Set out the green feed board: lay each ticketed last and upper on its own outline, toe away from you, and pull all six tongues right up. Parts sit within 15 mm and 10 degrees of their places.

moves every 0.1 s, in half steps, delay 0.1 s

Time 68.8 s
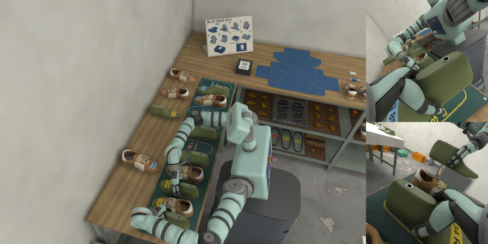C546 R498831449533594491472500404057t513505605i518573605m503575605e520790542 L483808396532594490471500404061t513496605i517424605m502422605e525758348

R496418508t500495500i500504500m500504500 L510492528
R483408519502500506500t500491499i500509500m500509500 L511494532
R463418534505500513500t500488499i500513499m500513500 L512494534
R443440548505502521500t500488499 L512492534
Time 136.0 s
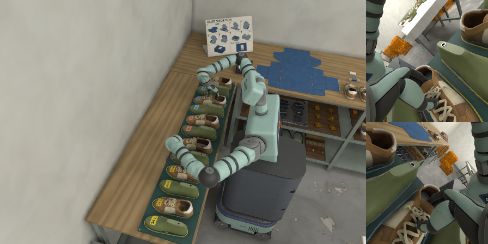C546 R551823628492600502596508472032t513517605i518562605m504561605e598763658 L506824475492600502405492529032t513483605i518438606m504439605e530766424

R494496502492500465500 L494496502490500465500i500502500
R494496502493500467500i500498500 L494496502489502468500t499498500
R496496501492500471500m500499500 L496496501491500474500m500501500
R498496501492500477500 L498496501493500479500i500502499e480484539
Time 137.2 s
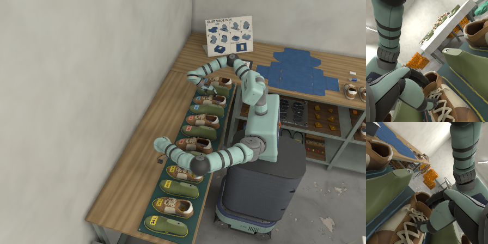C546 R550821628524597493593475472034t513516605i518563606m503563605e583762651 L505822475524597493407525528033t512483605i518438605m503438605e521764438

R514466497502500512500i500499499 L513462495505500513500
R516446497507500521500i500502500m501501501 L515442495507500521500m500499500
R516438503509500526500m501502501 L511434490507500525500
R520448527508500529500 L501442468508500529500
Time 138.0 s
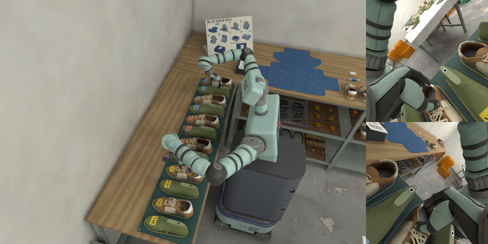C546 R557807641491600502596509472036t513515605i518564605m504564605e606755657 L504806461492600503405491529037t513486605i518436605m503436605e537755421

R538498590507500521500 L483498402505500521500
R538498590507500521500 L483498402505500521500
R538500590507500519500 L483500404505500521500
R536500585507500519500 L483500410503498520500
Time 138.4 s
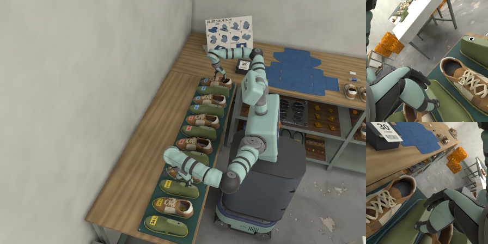C546 R564807661475597506593525472036t513515605i518564605m504564605e623755658 L499806440476597509407475528037t513486605i518436605m503436605e550756411

R533500575508500516500 L485498421502498518500
R524500557507500513500 L489498438503500514500
R516498539503500509500 L493500456501500510500
R509498520 L496500478
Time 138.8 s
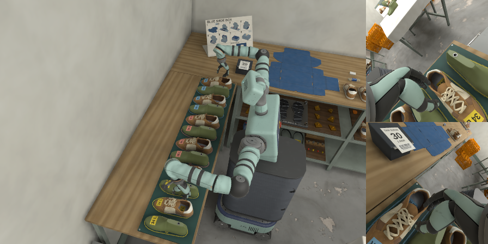C546 R570807676465593510589537473036t513515605i518564605m504564605e633757657 L495806424465593511411463526037t513486605i518436605m503436605e559756407

L500498494
hold
hold
R502498499t500503500i500498500m500497500 Lt500497500i500502500m500502500
R504500499503500501500t500505500i500497500m500499500 L504502499501500502500t500495499m500501500
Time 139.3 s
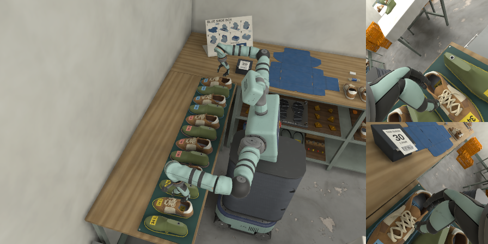C546 R571807678464593510589538474036t513515605i518564605m504564605e634757657 L495807422463592511411462526037t513486605i518436605m503436605e560757407

R508508499510498509500t501518496i499489498m500495498 L508512497498502511500t501482496i500510498m501505499
R512516498519498517500t500503500i500499500m500499500 L511524496493502524500t500498500i500501500m501500500
R516526497522496520500t500497501i500501501m500499501 L514536497491500529500t501487497i500509498m500505499
R515536495522496522500 L512544498494502530500t499507502i500497501m500500501
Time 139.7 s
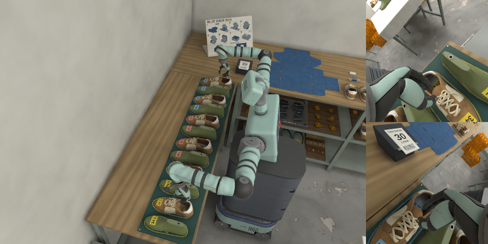C546 R571809678458589517586545478020t513526603i517557604m504560604e639757656 L495810422455589509415455528021t513475603i518442604m504439604e565757405

R508542497517496524500e538514489 L506546500501502527500
R496544501509496525500t500498500e527516493 L499544503507502525500
R482538504506498523500e512514498 L485536505506502523500
R472528505504498518500 L475528509505502515500
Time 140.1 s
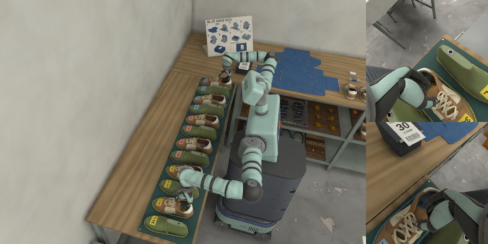C546 R572818678443578526578562487029t513519605i518561606m504561606e648760653 L496820422438578509427438529028t512480605i518440605m504440605e573758403

R479514505499500498500 L480514505499500496500
R489504504494502477500 L490504501492498477500
R492500503491504467500 L494500500491496469500
R494498502491504467500 L494498502491496467500
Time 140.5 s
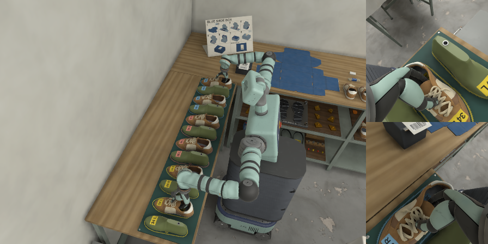C546 R568823679443578526578561486030t513518605i518561606m504561606e642759655 L492824423439579508426440530029t512481605i518440605m504439605e567758404

R496498501491504467500 L494498502491496467500
R496498501493504467500 L494496502491496467500
R496494501492504465500 L496494501488496466500
R496492501492504465500 L497492503488496466500e439494536
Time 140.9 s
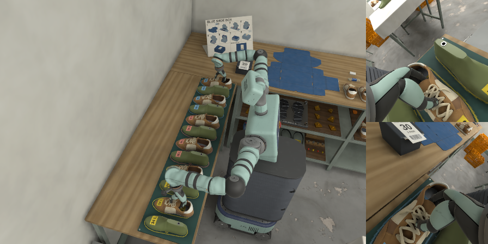C546 R567823680466592521590538480031t512518605i518561606m504561606e628758658 L491825423461592501412463531030t512482605i518439605m504439605e554758409

R496492499491504467500i500499499 L497492503491496467500e441494538
R496492499491504467500 L496492501491496467500
R494492500492504465500i500498499 L496492501491496467500
R494494500492504465500 L494492502489496468500t501499499i500502500
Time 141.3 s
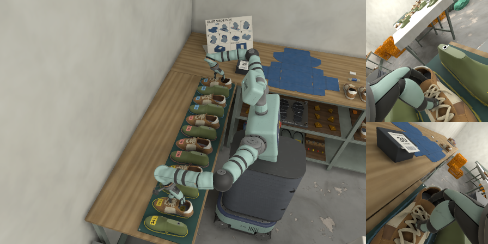C546 R566822679488598515596516476032t512517605i518562606m504561606e615757659 L491824423483598494406485530031t512483605i518438605m504439605e542758416

R494494502492504465500t501502500i500498500 L495494504488496466500
R496494501493504467500 L495494504488496466500
R496494501494504470500t501502499 L496494501490498472500t501499500
R498496501494504477500m500500499 L498494501493498479500
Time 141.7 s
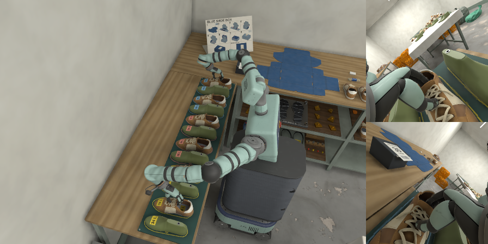C546 R565820679517598508595486472031t512518605i518562605m504561606e599757656 L490822424511598485405515527031t512482604i518439606m504439605e530758427

R500496500497502486500i500496499m500499499 L500496500495498487500
Ri500495499 Li499504499m500502499
Rt501505500i499494499m500496499 Lt501498501
Rt502513498i499489498m500493498 Li500505499
